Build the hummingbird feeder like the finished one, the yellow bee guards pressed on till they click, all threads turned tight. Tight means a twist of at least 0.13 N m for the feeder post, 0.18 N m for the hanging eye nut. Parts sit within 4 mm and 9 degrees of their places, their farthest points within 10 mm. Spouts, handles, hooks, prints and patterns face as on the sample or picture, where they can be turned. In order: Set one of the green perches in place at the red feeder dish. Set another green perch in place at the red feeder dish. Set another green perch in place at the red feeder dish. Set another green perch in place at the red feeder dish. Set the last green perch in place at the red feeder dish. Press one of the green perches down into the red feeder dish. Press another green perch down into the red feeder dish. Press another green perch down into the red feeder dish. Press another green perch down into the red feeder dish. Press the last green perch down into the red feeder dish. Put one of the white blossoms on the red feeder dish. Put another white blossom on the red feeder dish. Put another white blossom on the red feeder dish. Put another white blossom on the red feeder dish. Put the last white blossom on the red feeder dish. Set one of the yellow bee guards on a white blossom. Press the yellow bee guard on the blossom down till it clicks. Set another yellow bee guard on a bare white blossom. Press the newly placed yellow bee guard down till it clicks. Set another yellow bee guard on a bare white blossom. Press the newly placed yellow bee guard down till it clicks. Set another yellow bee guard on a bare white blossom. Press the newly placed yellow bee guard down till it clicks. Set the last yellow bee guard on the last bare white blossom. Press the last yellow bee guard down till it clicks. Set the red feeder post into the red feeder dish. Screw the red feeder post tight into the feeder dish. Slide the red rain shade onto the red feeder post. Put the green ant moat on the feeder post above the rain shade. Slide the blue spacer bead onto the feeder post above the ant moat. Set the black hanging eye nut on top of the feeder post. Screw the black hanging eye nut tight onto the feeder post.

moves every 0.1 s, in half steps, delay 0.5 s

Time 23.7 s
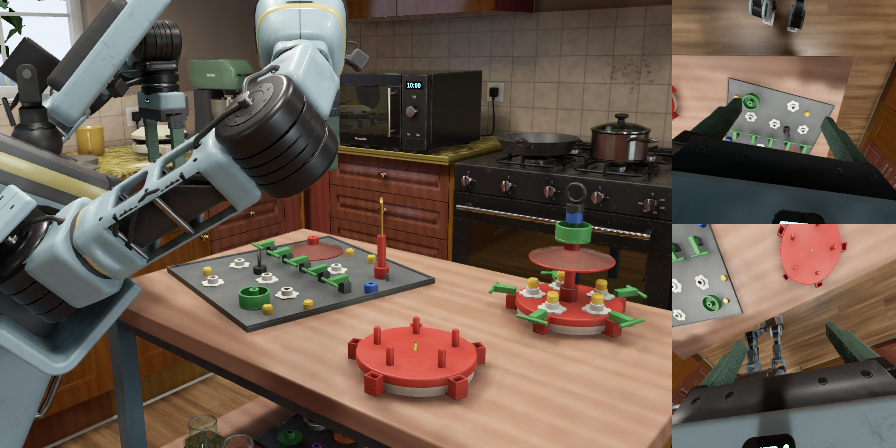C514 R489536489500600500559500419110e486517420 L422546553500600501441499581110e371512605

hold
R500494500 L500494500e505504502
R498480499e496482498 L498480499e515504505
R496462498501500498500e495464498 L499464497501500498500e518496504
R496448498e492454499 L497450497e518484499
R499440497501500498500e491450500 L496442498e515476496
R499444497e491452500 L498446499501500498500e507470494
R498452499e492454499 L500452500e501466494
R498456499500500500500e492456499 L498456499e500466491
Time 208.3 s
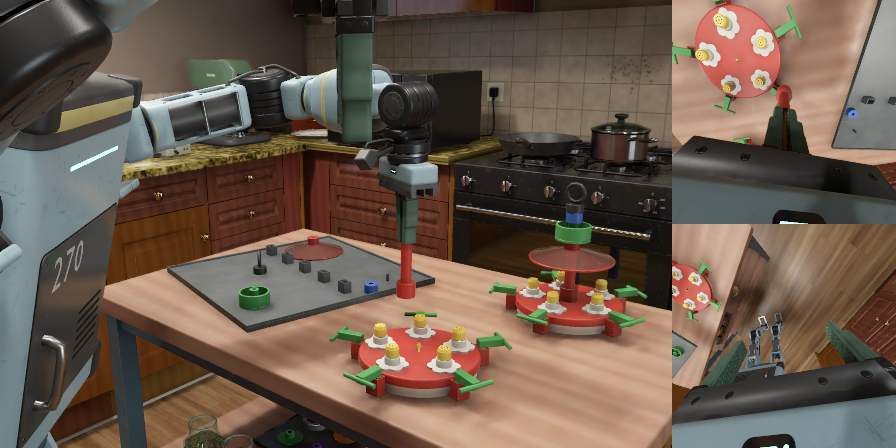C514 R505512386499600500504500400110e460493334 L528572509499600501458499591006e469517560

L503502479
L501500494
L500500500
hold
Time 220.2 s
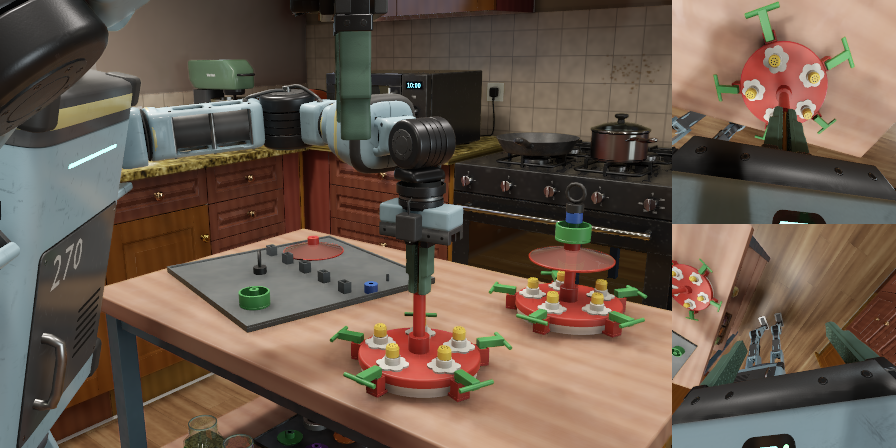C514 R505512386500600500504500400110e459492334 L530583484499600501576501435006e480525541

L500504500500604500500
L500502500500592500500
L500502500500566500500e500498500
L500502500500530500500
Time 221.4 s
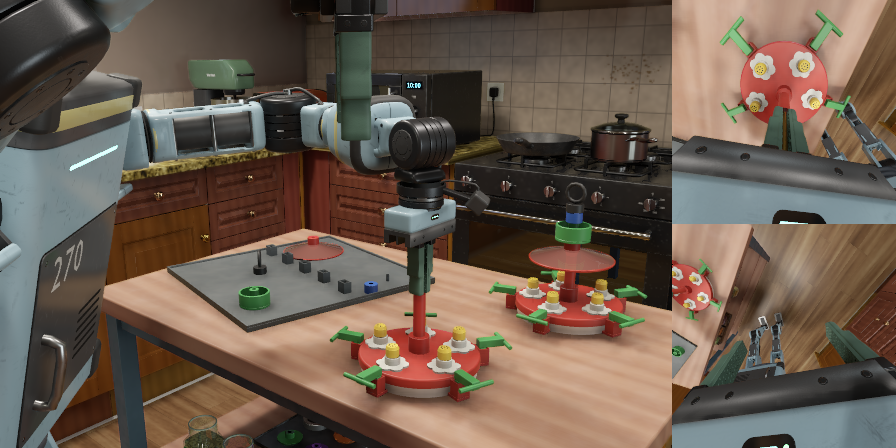C514 R505512386499600500504500400110e459493334 L530583484499600501433500426006e480526541

L500500500500434500500
L500500500500410500500e500496500
L500500500500398500500
L500500500500394500500
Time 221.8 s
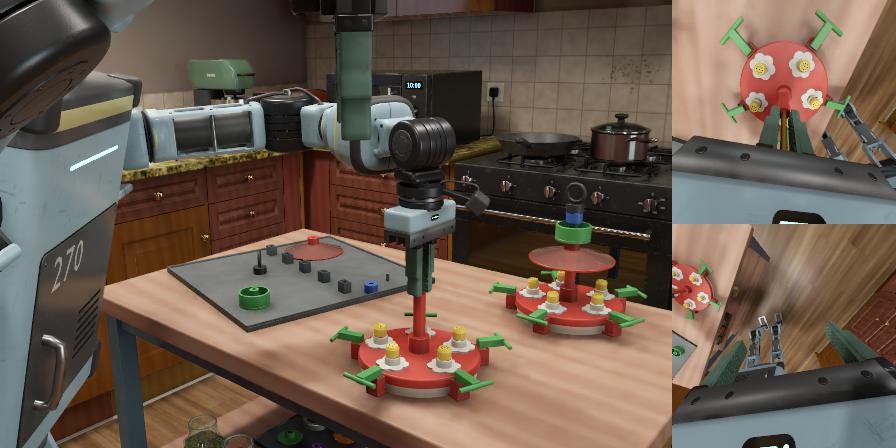C514 R505512386500600500504500400110e459493334 L530583484499600501433500425014e480526541

L500500500500392500500e500494500
L500500500500392500500
L500500500500392500500
L500502500500392500500e502496496
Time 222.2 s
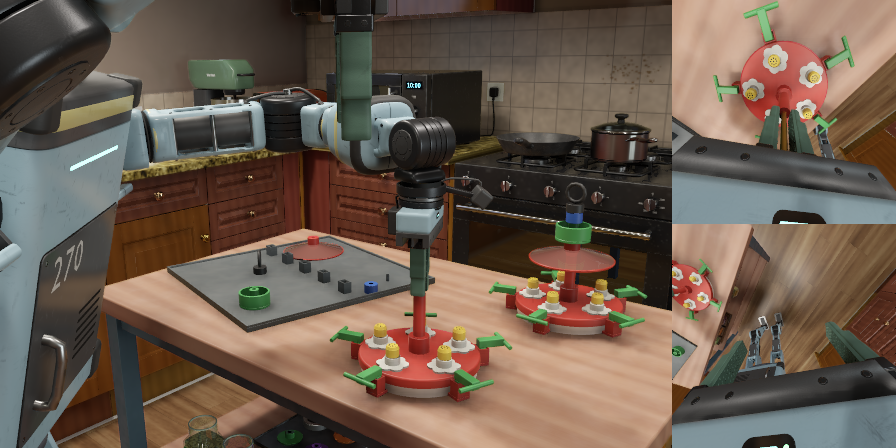C514 R505512386499600500504500400110e460493334 L530583484499600501479501402014e480526541

L500500500502390501500
L500500500502390501500
L500502500500392500500e500496500
L500500500500392500500
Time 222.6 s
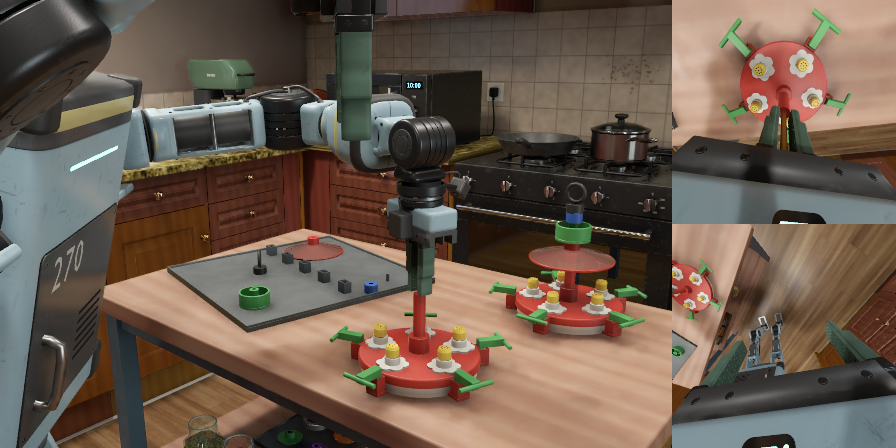C514 R505512386499600500504500400110e460493334 L530583484499600501556501417014e480525541

L500498500500392500500
L500500500500392500500e501494498
L500500500500392500500
L500500500500392500500
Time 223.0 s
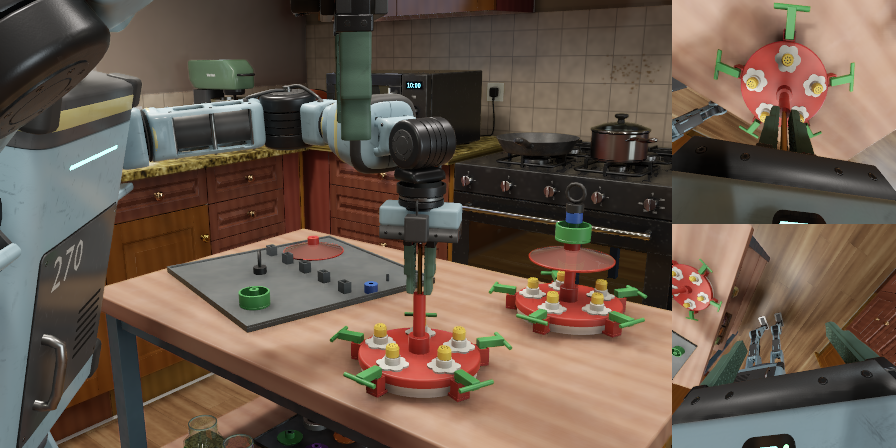C514 R505512386499600500504500400110e459492334 L530583484499600501599501483014e480525541

L500502500500392500500e499494497
L500502500500390500500
L500498500500390500500
L500502500502392501500e501494498
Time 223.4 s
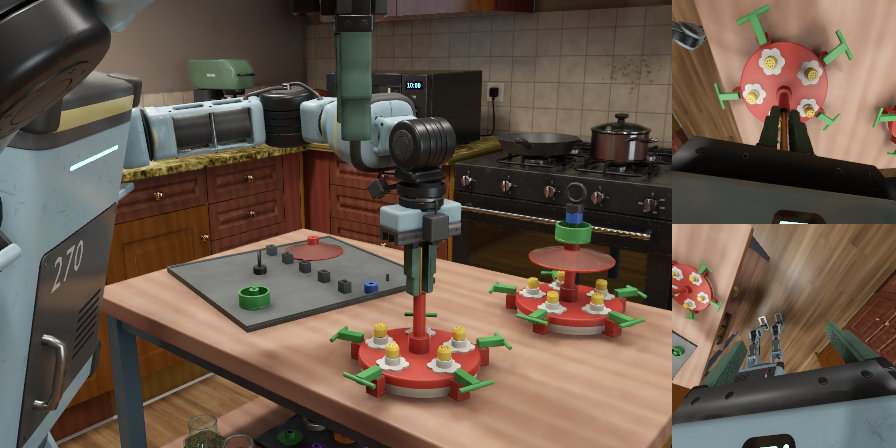C514 R505512386499600500504500400110e460493334 L530583484499600501581500559014e480524541

L502500501500392500500
L500500500500392500500
L500498500500392500500e498490499
L500500500500392500500
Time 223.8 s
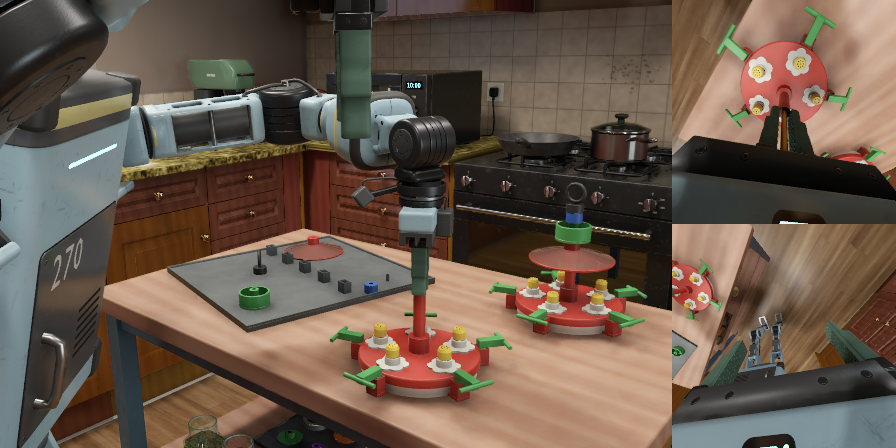C514 R505512386500600500504500400110e459492334 L530583484499600501513499599014e480522541

L500500500501392498500
L500502500500390500500e501492498
L500500500500394500500
L500498500500404500500
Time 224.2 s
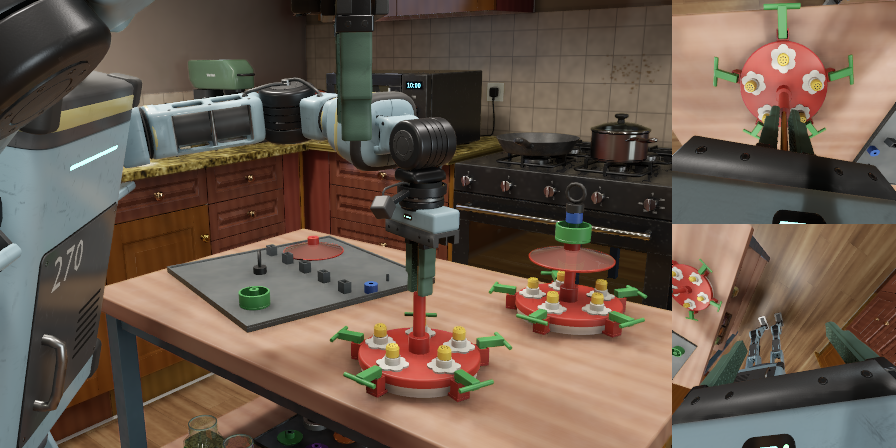C514 R505512386499600500504500400110e459493334 L530583484499600501438498578014e480522541

L500500500500418500500
L500500500500450500500e499492497
hold
hold
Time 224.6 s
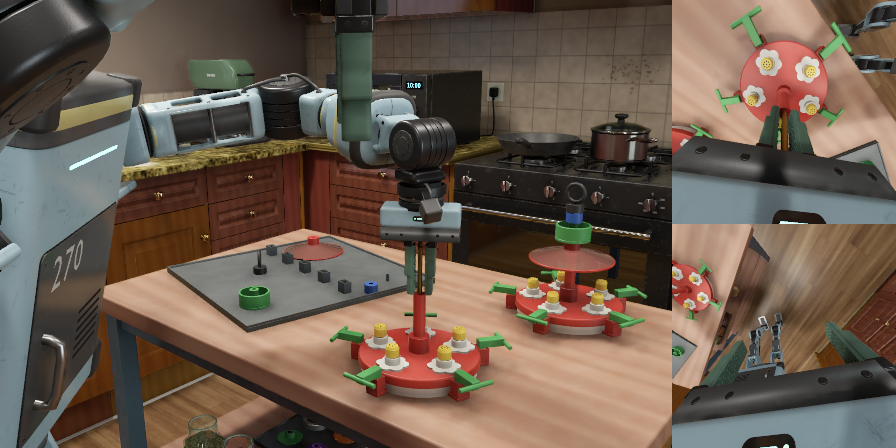C514 R505512386499600500504500400110e459493334 L530583484499600501400499509014e480520540

L500502500500500500486
hold
hold
hold
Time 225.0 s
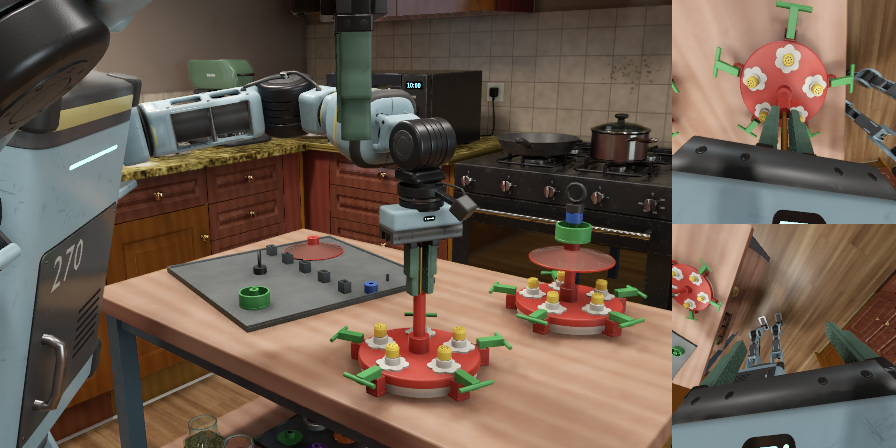C514 R505512386500600500504500400110e459492334 L530583484499600501408499462014e480519540

L500500500500506500500
L500500500500532500500
L500502500500564500500
L500502500500586500500
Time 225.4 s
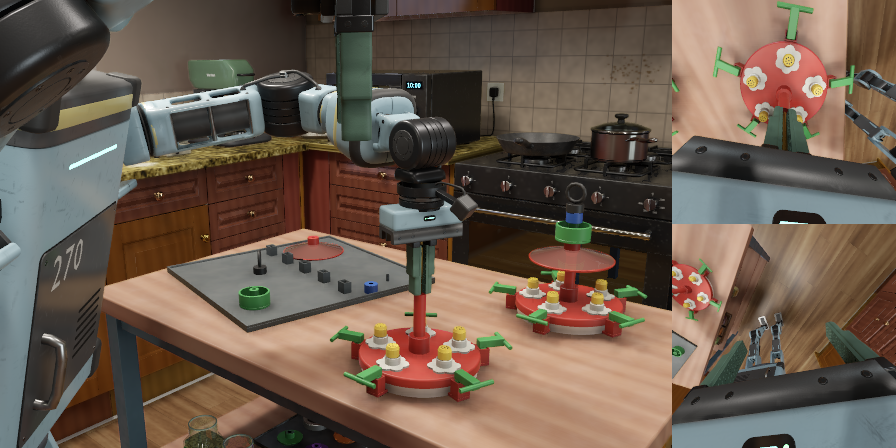C514 R505512386499600500504500400110e459492334 L530583484499600501408499461006e480518540

L500502500500598500500e502506501
L500504500500604500500
L500504500500606500500
L500506500500604500500e500506500
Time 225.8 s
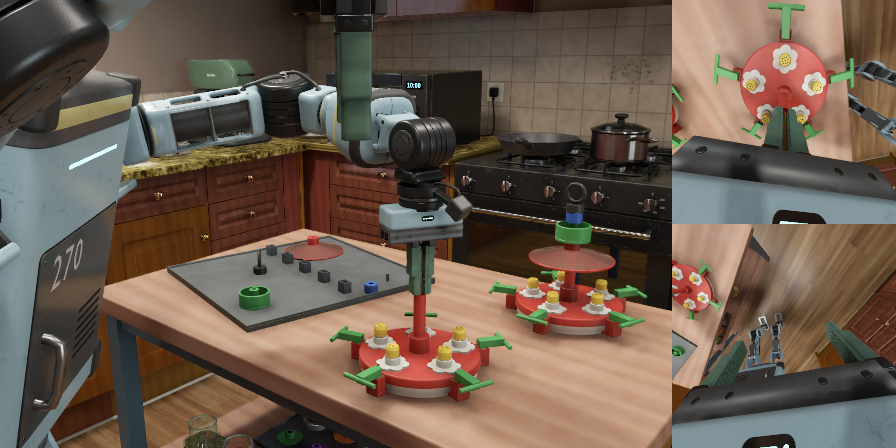C514 R505512386500600500504500400110e459492334 L530583484499600501403499477006e480518540

L500506500500604500500
L500506500500604500500
L500508500500604500500e502508501
L500508500500604500500e503504499
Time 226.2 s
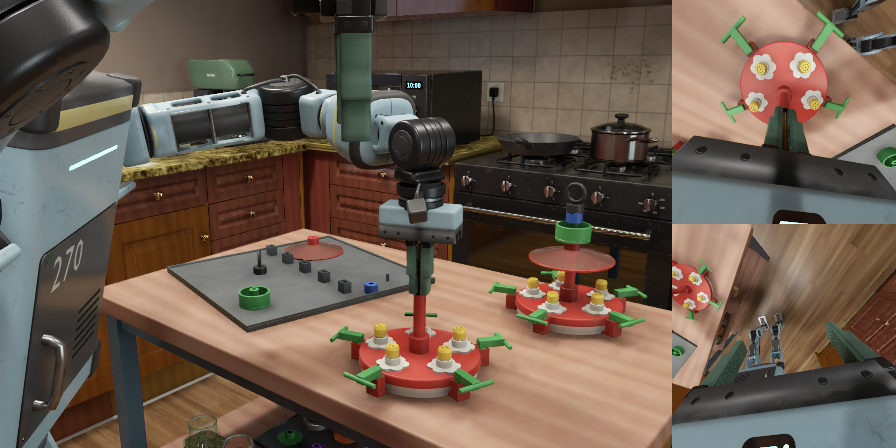C514 R505512386499600500504500400110e460493334 L530583484499600501412499548006e480520540

L500508500500606500500e503508499
L500508500500606500500e503510499
L500508500500604500500e500508500
L500508500500604500500e500508500
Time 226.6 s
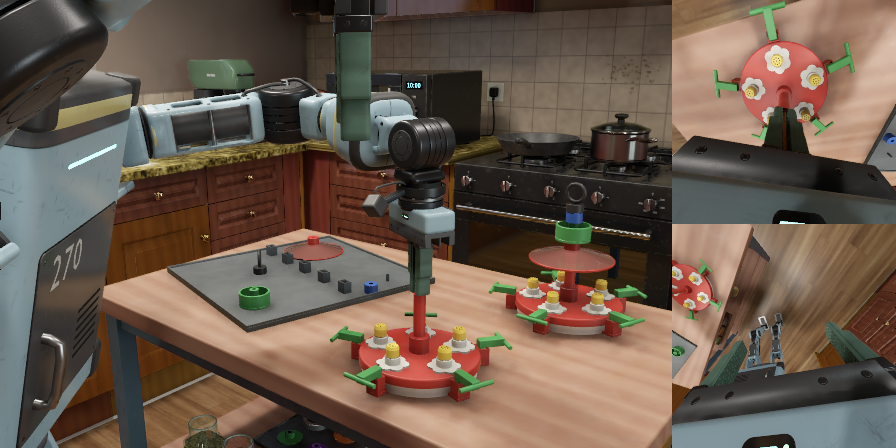C514 R505512386499600500504500400110e459492334 L530583484499600501470499595006e480522541

L500508500500604500500e502508501
L500508500500604500500e502508501
L500508500500604500500e502508501
L500508500500606500500e500508500
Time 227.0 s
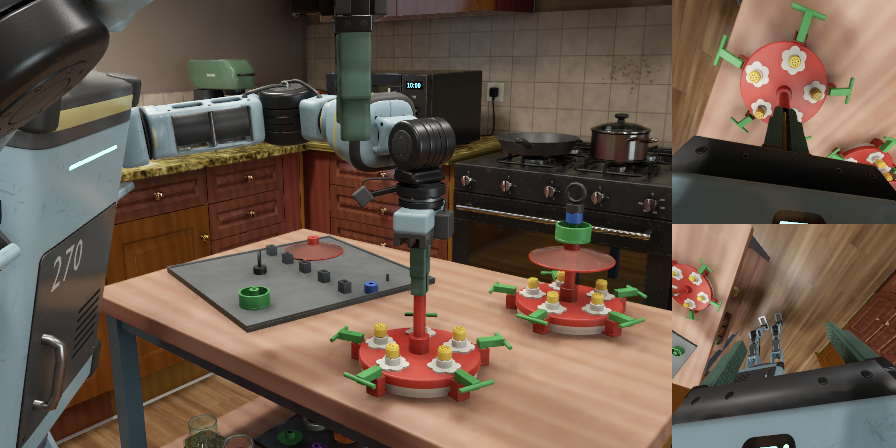C514 R505512386499600500504500400110e459493334 L530583484499600501546500589006e480523541

L500508500500606500500e500508500
L500508500500604500500e500506500
L500508500500604500500e500508500
L500508500500604500500e502508501
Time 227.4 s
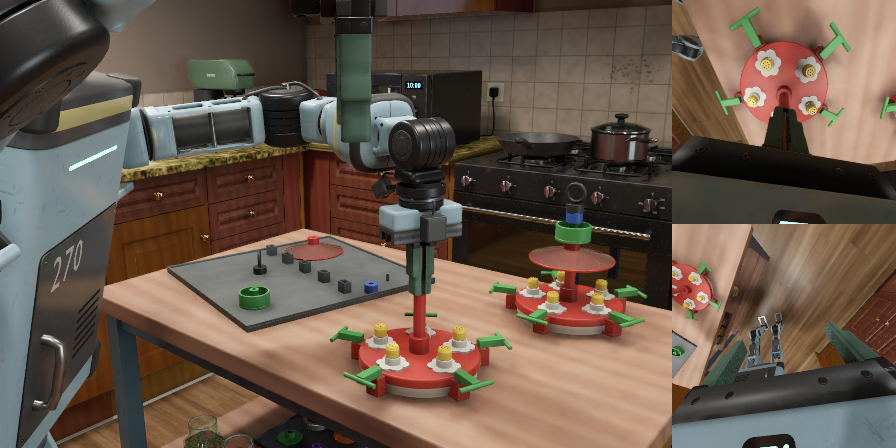C514 R505512386499600500504500400110e460493334 L530583484499600501595500532006e480524541

L500508500500602500500e502506501
L500508500500594500500e500506500
L500508500500580500500e500506500
L500508500500548500500
